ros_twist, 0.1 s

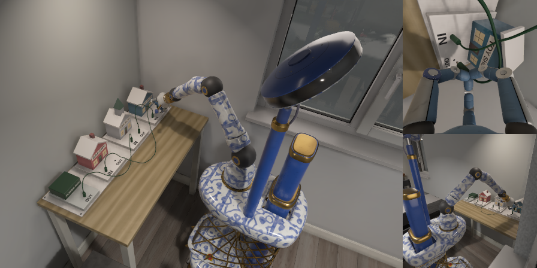R 695 -248 131, 66 -27 -70, 64 -30 71, 1, tips 0 -9 130, 8 1 133, -8 2 133. Base. Camera -133 962 1277, 29 -67 -68, -88 -47 9

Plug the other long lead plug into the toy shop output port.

twist: {linear: {x: 0.050, y: -0.091, z: -0.081}, angular: {x: 0.00, y: -0.09, z: 0.00}}
gripper: {position: 0.000}
thumb: {thumb_x: 0.000, thumb_y: 0.000, thumb_z: 0.000}
index: {index_x: 0.000, index_y: 0.000, index_z: 0.000}
middle: {middle_x: 0.000, middle_y: 0.000, middle_z: 0.000}
cmd_vel: {linear: {x: 0.000, y: 0.000}, angular: {z: 0.00}}
